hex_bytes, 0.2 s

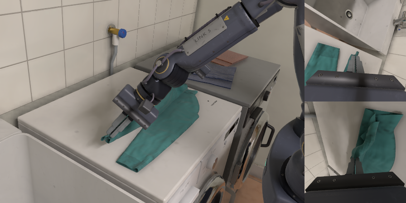R 137 447 982, -59 81 -8, 80 57 -18, 3. L -61 444 631, -59 81 -5, -80 -57 22, 3. Base. Camera 525, 5 48 88, 100 -10 0

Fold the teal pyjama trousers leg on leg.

82B7347DA7F88127F5FFB7D08DD7DE800800800FF9800800800
